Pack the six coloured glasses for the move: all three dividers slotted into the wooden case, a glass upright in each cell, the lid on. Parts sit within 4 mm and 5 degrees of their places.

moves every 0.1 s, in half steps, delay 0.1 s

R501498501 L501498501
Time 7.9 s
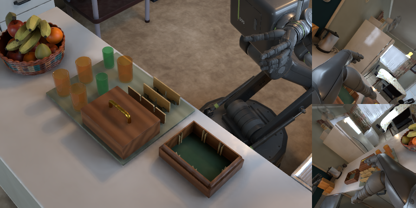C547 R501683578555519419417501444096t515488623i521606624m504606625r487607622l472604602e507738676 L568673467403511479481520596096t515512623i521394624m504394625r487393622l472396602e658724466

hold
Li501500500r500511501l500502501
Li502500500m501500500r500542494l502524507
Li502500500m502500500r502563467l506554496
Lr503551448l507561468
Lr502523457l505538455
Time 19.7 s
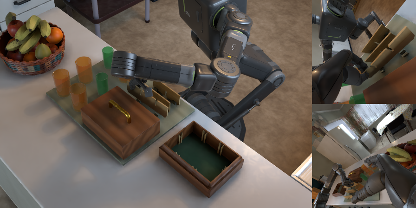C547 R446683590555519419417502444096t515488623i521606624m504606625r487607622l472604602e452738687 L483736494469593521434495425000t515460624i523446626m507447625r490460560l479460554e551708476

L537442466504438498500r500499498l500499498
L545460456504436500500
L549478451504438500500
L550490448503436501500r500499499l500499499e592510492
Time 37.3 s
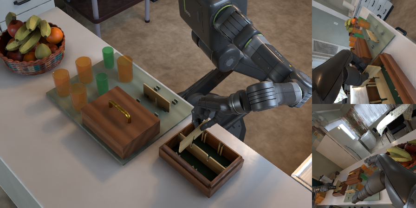C547 R446683590555519419417502444096t515488623i521606624m504606625r487607622l472604602e452738687 L535730445461589477570512429000t515461624i523447625m505447625r489457556l478459551e615726483

L500498504
hold
L500500504497502499500
L499504507496506496500
L499510507497508495500
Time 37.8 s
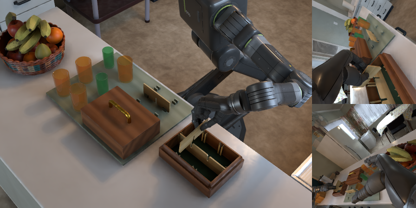C547 R446683589555519419417502444096t515488623i521606624m504606625r487607622l472604602e452738687 L535730445461589477569512429000t515461624i523447625m505447625r489457556l478459551e615726483

L499512507498506496500t501482493i498511495r500499499
L500512504499504498500
L500512504
L501514502
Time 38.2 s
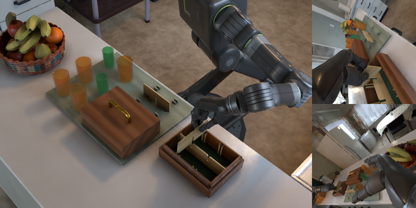C547 R446683589555519419417502444096t515488623i521606624m504606625r487607622l472604602e452738687 L535733446463590477566509426000t515461624i523447625m505447625r490457556l478459551e615726483

L501516502
L501522502
L499528503
L499534503
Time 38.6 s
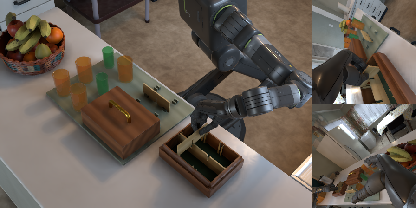C547 R446683589555519419417502444096t515488623i521606624m504606625r487607622l472604602e452738687 L535737446463590477566508426000t514461624i523447625m505447625r490457556l478459551e616727483

L501534502
L501530502
L499522503
L499514503e501508502
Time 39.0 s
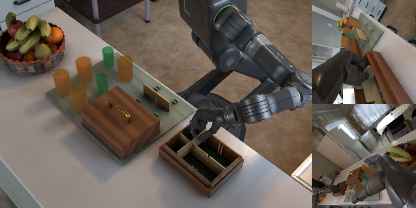C547 R446683589555519419417502444096t515488623i521606624m504606625r487607622l472604602e452738687 L535744446463590477566508426000t514461624i523447625m505447625r490457556l478459551e618729485

Le498512501
hold
hold
hold
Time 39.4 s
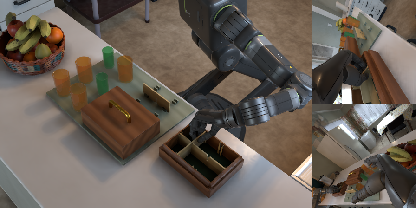C547 R446683590555519419417502444096t515488623i521606624m504606625r487607622l472604602e452738687 L535746446463590477566509426000t514461624i523447625m505447625r490457556l478459551e618731485

L501496502t501490497i499505498m500504498
Lt501500500i500501500m500501500
L499494503t500501500i500499500m500499500
L499494503t500501500i500498500m500498500
L499492503t500501500i500498500m500498500
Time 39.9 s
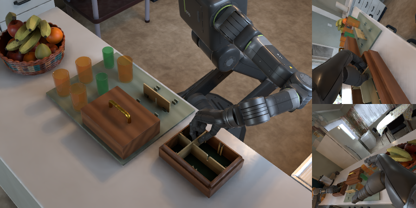C547 R446683589555519419417502444096t515488623i521606624m504606625r487607622l472604602e452738687 L535745446463590477566509426002t515463624i523446625m505446625r490457556l478459551e618731485

L501488502t500502500i500497500m500497500
L499472503t500504500i500497500m500496500
L497458508500496500500t500503500i500496500m500496500r500501502l500500502
L479450530500480500500i500496500r500502504l500501503
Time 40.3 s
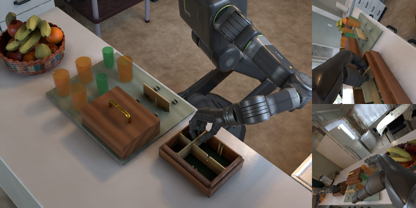C547 R446683589555519419417502444096t515488623i521606624m504606625r487607622l472604602e452738687 L535743446463590477566509425007t515465624i523443625m505443625r490457556l478459551e617730484

L461456557500460500500m501498500r501503505
L447470573500444500500r500501505l501502505
L445484578500438500500r500500504l501500503
L446494576501434502500r500500504l500500503
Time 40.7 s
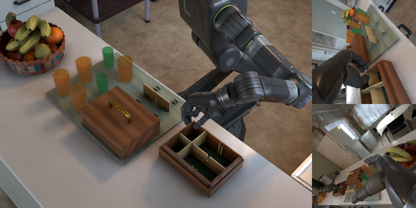C547 R446683590555519419417502444096t515488623i521606624m504606625r487607622l472604602e452738687 L528735455470590469582508443012t515467624i523439625m506440625r490460561l478460555e619730485

L447498573499434503500t500501500i501500500r500500502l500500502
L448500570499434503500r500500502
L446500571501434502500r500500502
L446498567502434504500l501500501
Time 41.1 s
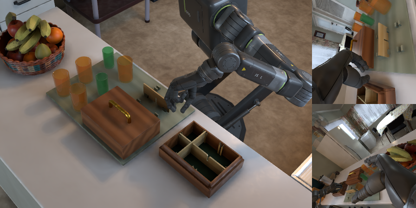C547 R446683590555519419417502444096t515488623i521606624m504606625r487607622l472604602e452738687 L518735469486590458599508485013t515467624i524439625m506439625r490459565l478460558e617727484

L446498567500434504500
L446500567499432503500e366398464
L445500569499432503500
L444498572498432501500
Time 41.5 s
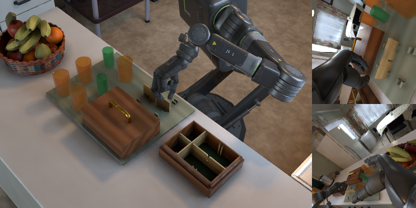C547 R446683590555519419417502444096t515488623i521606624m504606625r487607622l472604602e452738687 L508735482505590456595510531014t515468624i524439625m506439625r490459566l479460559e597711476

L443506575500438500500e321402521
L454514561500452500500e360422533
L470520539498468501500e414446529
L489516519499484503500e458472519
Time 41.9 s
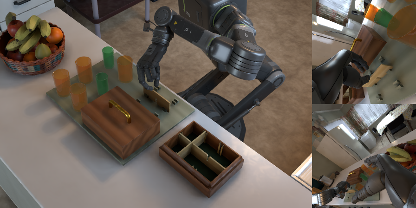C547 R446684590555519419417502444096t515488623i521606624m504606625r487607622l472604602e452738687 L497737496522589461574511566014t515468624i524439625m506439625r490459566l479460559e564691478

hold
hold
hold
hold
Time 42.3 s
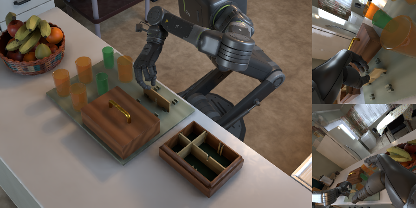C547 R446683590555519419417501444096t515488623i521606624m504606625r487607622l472604602e452738688 L496739498524589462569512572014t515468624i524439625m506439625r490459566l479460559e558687481

L503510501502504499500e505496502
L505522502502506499500e509494500
L507526501500506500500e506498499
L504522500e501502497
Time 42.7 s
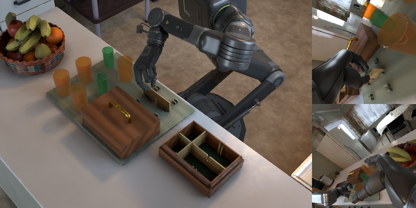C547 R446683590555519419417502444096t515488623i521606624m504606625r487607622l472604602e452738687 L496741498524589462571511570014t515468624i524439625m506439625r490459566l479460559e559687481

L503514501
hold
hold
hold
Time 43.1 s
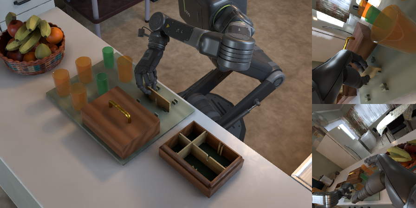C547 R446683590555519419417502444096t515488623i521606624m504606625r487607622l472604602e452738687 L496745498523589462571511569014t515468624i524439625m506439625r490459566l479460559e559687481

Lt500495500i500505500m500504500
hold
Lt500495500i500505500m500505500
Lt500496500i500505500m500505500
Lt500496500i500505500m500505500
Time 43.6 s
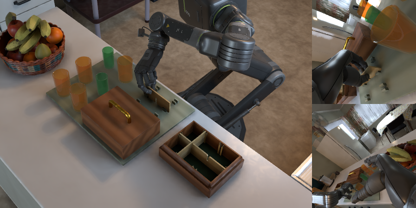C547 R446683590555519419417502444096t515488623i521606624m504606625r487607622l472604602e452738687 L496745498523589462571511569005t515463624i524444625m506443625r490459566l479460559e559687481

Lt501500500m500501500
Lt501492497i498503498m500502498r500500499
Lt502483493i497506496m499506496r500500497l500500497
Lt502478491i497508496m499509495
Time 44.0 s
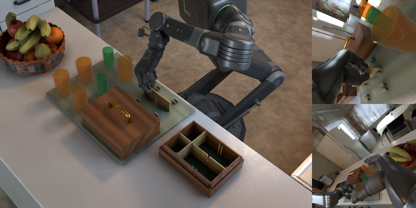C547 R446683590555519419417502444096t515488623i521606624m504606625r487607622l472604602e452738687 L496744498523589462571511569001t515463625i524447626m506446625r490459566l479460559e559687481

Li498509496r500500497
L503488501t503481492i498510496r500500497l501499498
L502472499r500500497l501499498
L506452495500506500500r500500497l500499498
